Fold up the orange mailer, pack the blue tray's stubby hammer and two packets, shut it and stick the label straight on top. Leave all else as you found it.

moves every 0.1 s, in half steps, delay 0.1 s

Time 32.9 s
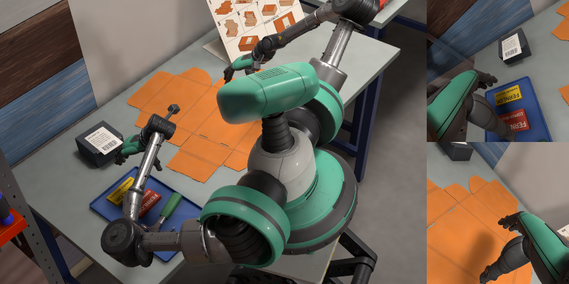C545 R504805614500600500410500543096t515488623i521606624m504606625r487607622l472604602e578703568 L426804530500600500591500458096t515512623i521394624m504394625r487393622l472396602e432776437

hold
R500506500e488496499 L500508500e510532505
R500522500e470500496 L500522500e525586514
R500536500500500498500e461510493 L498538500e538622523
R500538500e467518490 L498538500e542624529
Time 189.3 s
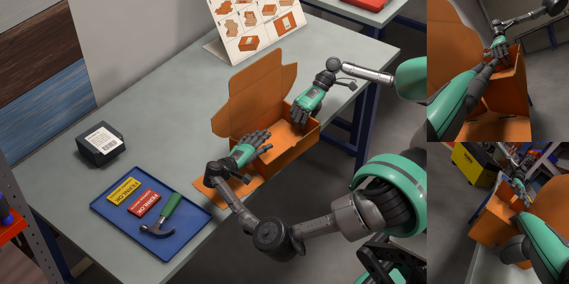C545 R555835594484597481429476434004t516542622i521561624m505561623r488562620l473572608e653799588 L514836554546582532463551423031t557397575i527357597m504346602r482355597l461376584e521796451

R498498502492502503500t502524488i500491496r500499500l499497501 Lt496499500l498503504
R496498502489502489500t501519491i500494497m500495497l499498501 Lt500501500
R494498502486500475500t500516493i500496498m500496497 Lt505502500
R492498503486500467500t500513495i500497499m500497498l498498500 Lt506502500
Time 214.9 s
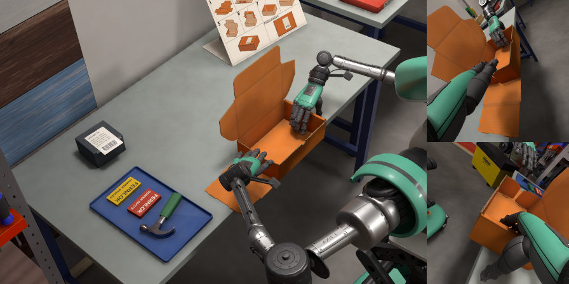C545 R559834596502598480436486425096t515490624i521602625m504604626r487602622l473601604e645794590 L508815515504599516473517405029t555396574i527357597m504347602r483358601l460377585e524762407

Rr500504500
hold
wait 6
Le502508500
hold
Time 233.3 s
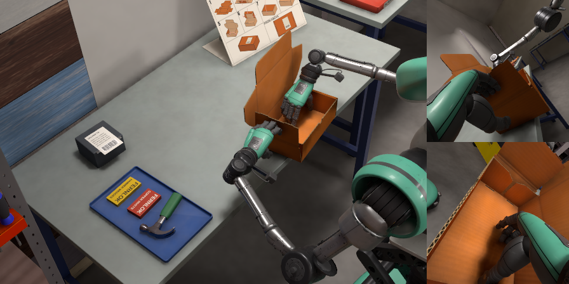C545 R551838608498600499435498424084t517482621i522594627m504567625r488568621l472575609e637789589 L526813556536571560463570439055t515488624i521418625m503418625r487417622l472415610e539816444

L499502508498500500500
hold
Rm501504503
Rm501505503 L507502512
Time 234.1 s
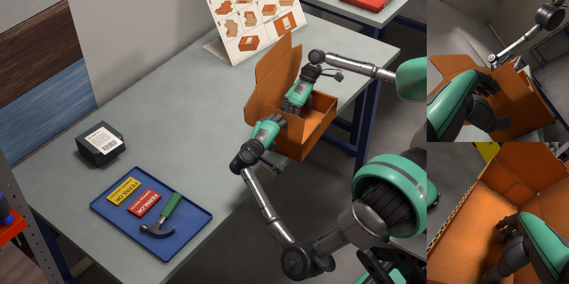C545 R551838608498600499435498424084t517482621i522594627m505567625r488568621l472575609e637789589 L531812563536572559463569438054t515488624i521421625m504418625r487417622l472415610e539816449

Rm498506503 L525520540494500502500i500496500
Rm498507503 L519528535486500507500i500495500
L514528527479502512500i500495500
L509524519473502516500e469474516
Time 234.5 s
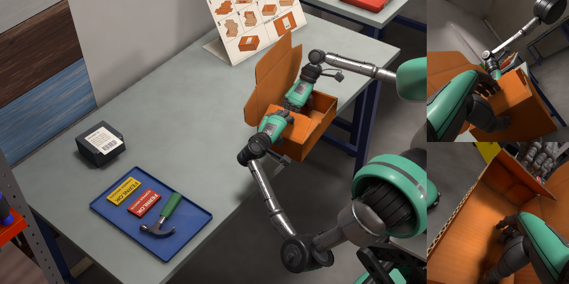C545 R552838608498600499435498424084t517482621i521594627m503567625r488568621l472575609e637789589 L536816570533577555460564434055t515488624i521417625m504419625r487417622l472415610e539816454

Rm500507504 L505526514471502518500i500500501m500498501
Rm501507504 L505530514469502518500i500502500
Rm502507504 L505534514469500518500i500502500
L501528510475500516500
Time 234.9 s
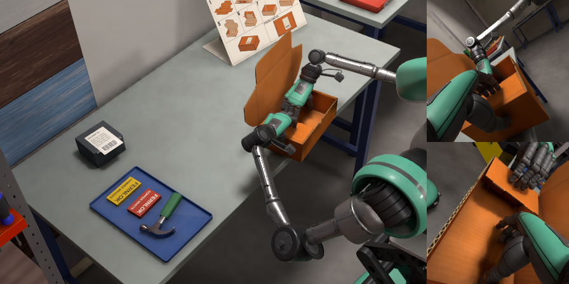C545 R551838608498600500435498424084t517482621i522594627m504567625r488568621l472575609e637790589 L538822571523590537452543424057t515489624i521417625m504417625r487417622l472415610e533811458

L498516506m499500501
hold
Rm499507503
Lm500501500
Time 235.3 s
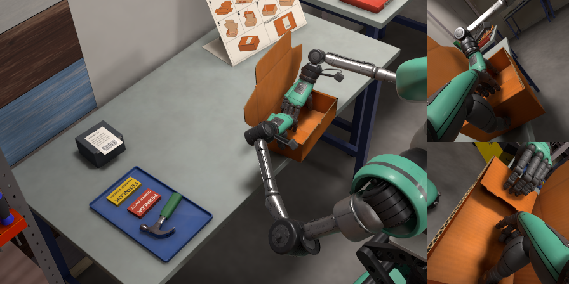C545 R551838608498600500435498424084t517482621i523594627m505567625r488568621l472575609e637789589 L538824572518594529450535420057t515489624i521418625m503416626r487417622l472415610e531809461

Rm498507503 L498508502496500500500t500495500r500505500l500504500
Rm498507504 L500516500494500502500
L500522500490500505500m501501499r500505500
L502526500490502507500t501494499i500505500m501503499l500502500
L502526502490502505500r500501500
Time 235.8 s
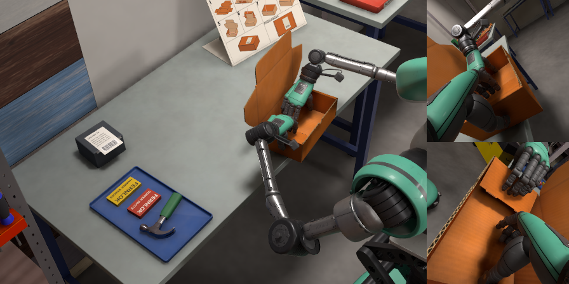C545 R552838608498600500435498424084t517482621i522594627m503567625r488568621l472575609e637790589 L538826571516595526450531419053t515485624i521418625m504417626r487421622l472419610e531808461

Rm500507504 L502526500488502505500t500495500i500506500m500504500r500501500l500503500
Rm500508504 L502524500490502505500t500495500i500505500r500502500l500503500
Rm501508504 L502522500492502505500m500503500r500501500l500503500
Rm501509504 L500518500t501494500i500504500m500503500r500501500l500503500
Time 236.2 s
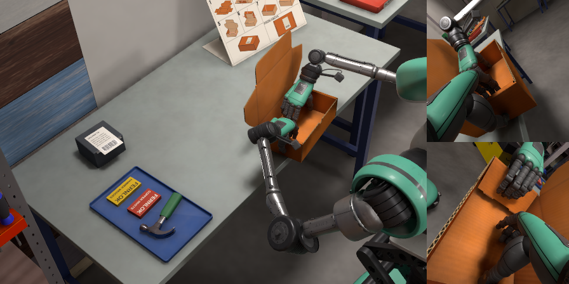C545 R551838608498600500435499424084t517482621i522594627m504567625r488568621l472575609e637790589 L538830570513597520448524418045t515482624i521422625m504421625r487423622l472422610e531808463

L498512500t501493500i500505500m500503500r500501500l500503500
Rm501510504 L498508500498500498500t501492499i500506500m500503500
Rm500510504 L498506500500500496500t501491498i500507499m500504499l500503500
L498506500t501490498i500507499m500504499r500502500l500503500
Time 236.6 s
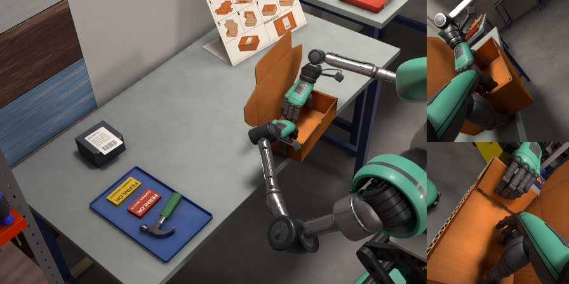C545 R551838608498600500435499424084t517482621i522594627m505567625r488568621l472575609e637789589 L538832570512598518447521418039t515478624i520425625m504424625r487424622l472426610e531808463

Rm498510504 L498506498t501489498i500507499m500504500
L498504500502500498500t502489498i500507499m500503500l500502500
Rm497510504 L498502500t502488498i500508499m500504500r500502500l500502500
L498502500502500496500t502488497i500509498m500504499l500502500
